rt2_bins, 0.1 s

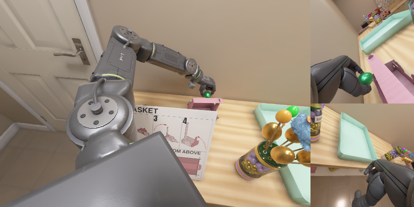R 496 -260 151, -10 -3 -99, 96 27 -10, 28, tips 13 11 91, 13 68 92, 5 36 62, -9 33 56, -18 33 50. L 557 380 113, 16 -14 -98, -87 44 -20, 16, tips 13 -19 105, 13 -58 106, 5 -38 54, -9 -35 48, -18 -35 44. Base. Head 62 50. Camera 89 69 629, 30 57 -77, 88 -47 0

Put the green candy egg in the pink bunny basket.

0 128 128 128 128 128 128 165 128 128 128 128 128 128 128 128 128 128 128 128 128 128 128 126 124 120 119 131 129 251 128 128 128 128 128 128 128 128 128 128 128 128 128 128 128 128 128 128 128 128
